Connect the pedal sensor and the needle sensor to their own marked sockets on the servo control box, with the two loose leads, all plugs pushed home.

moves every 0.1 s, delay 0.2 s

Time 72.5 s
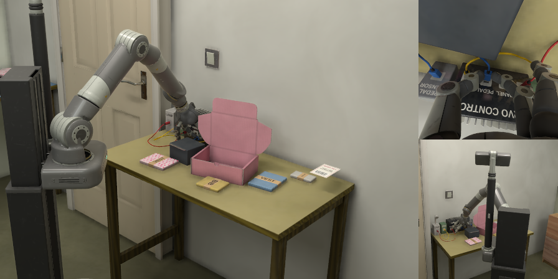C521 R490724852536587535420510559012t500480676i530595676m500516678r470595676e430601761

R502500501
R503500503
R504500504
R503500503
hold
hold
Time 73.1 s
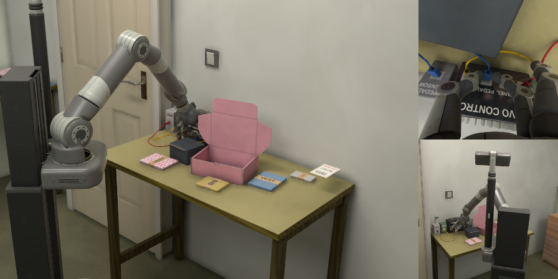C521 R491724853536587534420510559012t500480676i530595676m500516678r470595675e431602761

R504500505500499500500t500511496i500502499m500484494r500501500
R506500507501498501500t500517492i500504498m500475488r500503499
R507501508501497501500t500522490i500502499m500469484r500502500
R507501509501497500500r500500501
R508501510i500499501r500498501
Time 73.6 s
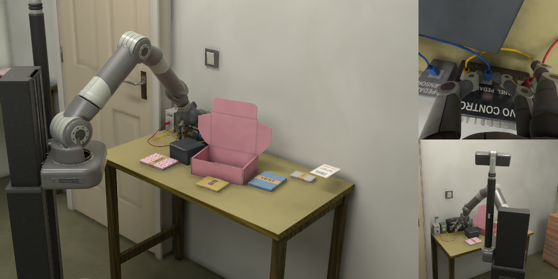C521 R492724854534587535419509558012t500480676i530596676m500515678r470596675e433603761

R508502511i500498501
R507502511
hold
hold
hold
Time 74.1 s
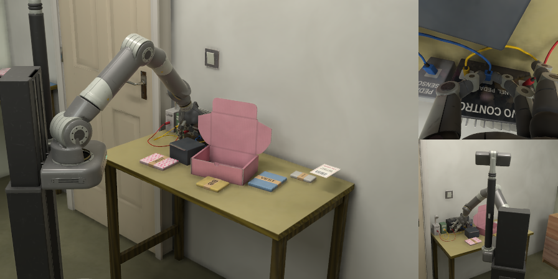C521 R493724855533587536417508556011t500482675i530595676m500516678r470596676e435605760

R503501505
R501501502
R499501500501499500500
R498502499
R498502499
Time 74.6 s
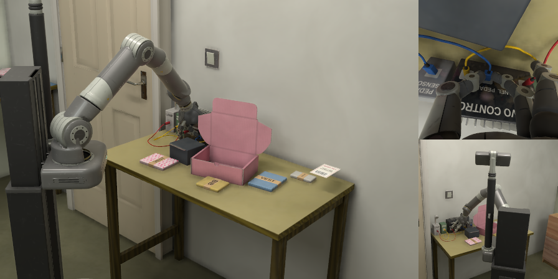C521 R493724855533587536417508556011t500482675i530595676m500516678r470596676e435604760

R498501499
R498501499
hold
Rt500515494m500475489
Rt500505498m500491497
R497499499t500499500m500501500
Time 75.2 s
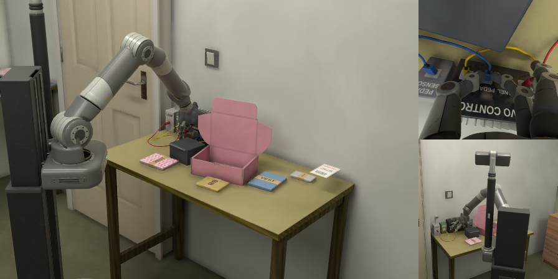C521 R493724855533587537417508555011t500482675i530595676m500516678r470595676e435603759

R495492498499500501500t500498500m500502500
R492484496498500501500t500497500m500503500
R484473492496501503500t500497500m500504500
R476468489493503505500t500488500i500515492m500512500r500514492
R469472483491504506500t500490500i500517491m500511500r500517491
R464479477491505506500i500517490m500509500r500517490
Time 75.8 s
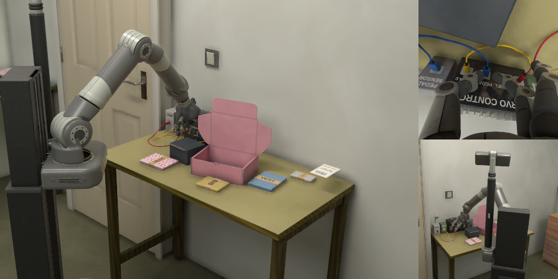C521 R489718853531589534417507556018t500478676i530595676m500519678r470595676e433599756

R465487470492506506500t500496500i500516489r500515490
R468493463494505505500t500498500i500513490r500513490
R474498457496504505500i500511491r500511492
R479501454497505505500
R485506452498505504500i500504496
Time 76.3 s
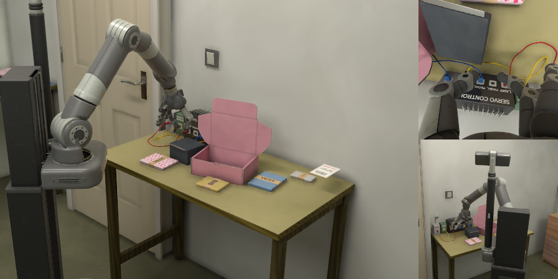C521 R471708838524595520422507562039t500468676i530619662m500530678r470618662e422588748

R490510452499504503500
R495518453501504502500i500504496r500502498
R501526458503505501500i500505496
R507534470505504499500
R510538482506503497500r500503497
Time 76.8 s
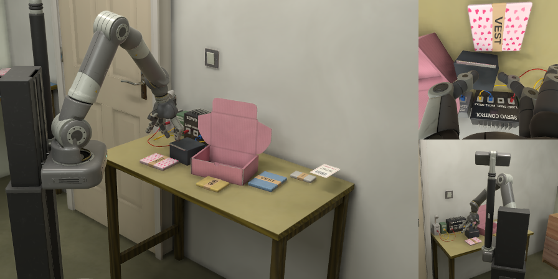C521 R463712813521596517427504568039t500468676i530621660m500530678r470622659e415580735

R508533493505502497500i500501499
R505523499503500497500
R503511501
R501503500
hold
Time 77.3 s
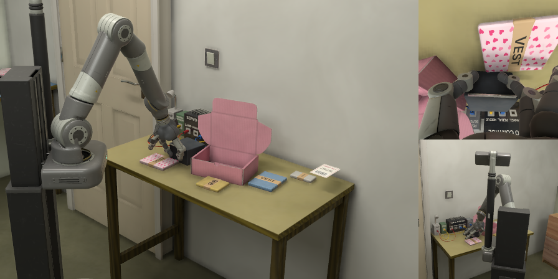C521 R467729804525594524430500572039t500468676i530625656m500530678r470622659e418583741

hold
R502500504
R505500508500501500500
R507500511
R507499512501501500500
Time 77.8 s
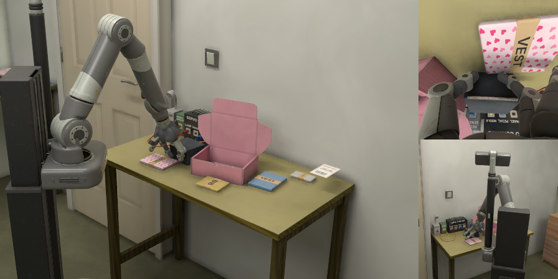C521 R468730804526593524430501572039t500468676i530625657m500530678r470622659e418584742

R507499512
R509499516
R510499519m500501500
R510499519502500500500
R508499517
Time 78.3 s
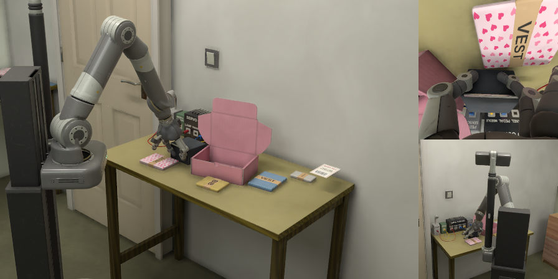C521 R470730809526594523432501573040t500466676i530625657m500529678r470622659e421586744

R507499516m500503500
R506499513t500503500
R504499509502499499500m500504501
Rt500504500
R502499505m500504501
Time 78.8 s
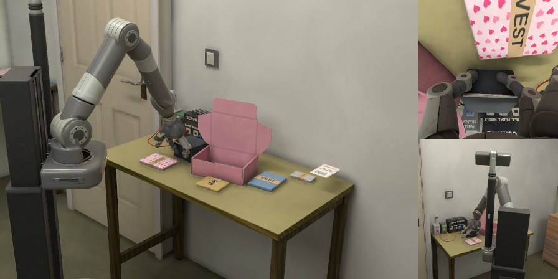C521 R473730814526594523433500574040t500465676i530625657m500528677r470622659e423588746

Rt500504499m500504501
Rt500504499m500504501
Rt500504499m500504501
hold
hold
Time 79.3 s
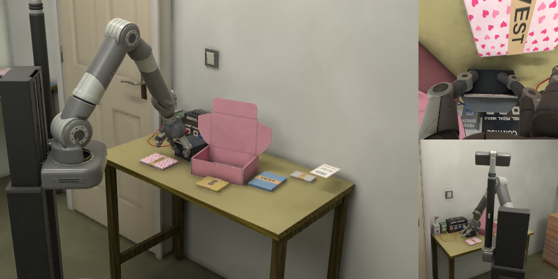C521 R474730815526594524433500574040t500467676i530625657m500530678r470622659e423588747

hold
Rm500501500
R499499500500499500500t500497499m500505499
R496495497499499501500t500486499m500512499
R492490493t500483500m500512500
R488481490498499501500t500487500m500509500
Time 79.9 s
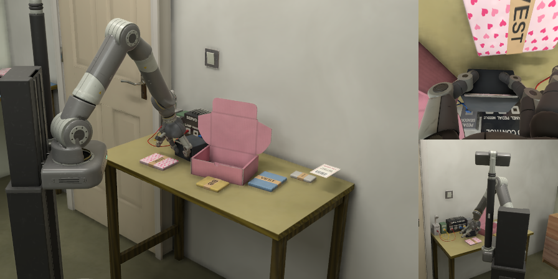C521 R473730816526594524432500574044t500467676i530625657m500535678r470622659e423588746

R486472491497498502500
R486462496496497502500
R488456502496496502500
R490453508496495502500
R494455511496495502500
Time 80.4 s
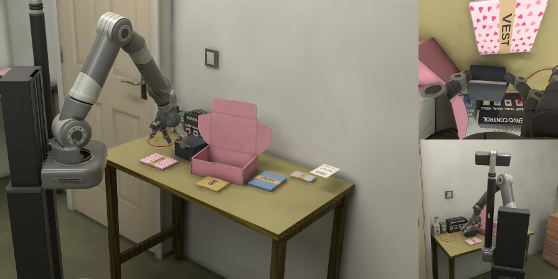C521 R466715812523595521429501571070t500453675i530625657m500546678r470622659e418581736

R497461512496494501500
R499469513497495501500
R500478511498496501500
R501486507498497500500
R501493503499499500500
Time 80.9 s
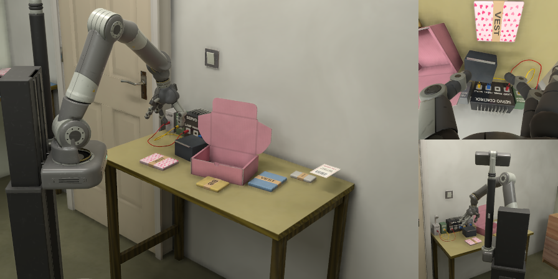C521 R464694818519597517423504563070t500452675i530625657m500546678r470622659e411577731

hold
hold
hold
hold
hold
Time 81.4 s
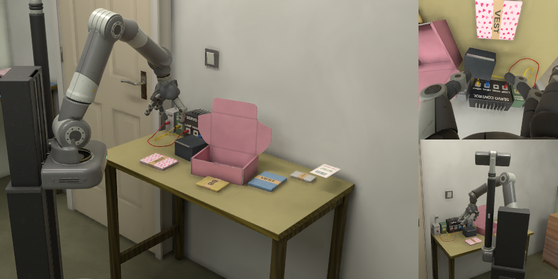C521 R464691819518597516422505562070t500452675i530625657m500546678r470622659e412578731

hold
hold
hold
hold
hold
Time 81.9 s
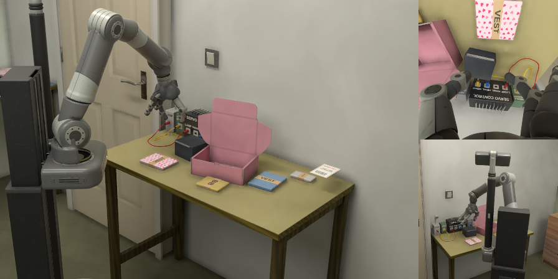C521 R464691819518597516422505562070t500452675i530625657m500546678r470622659e412578731

done
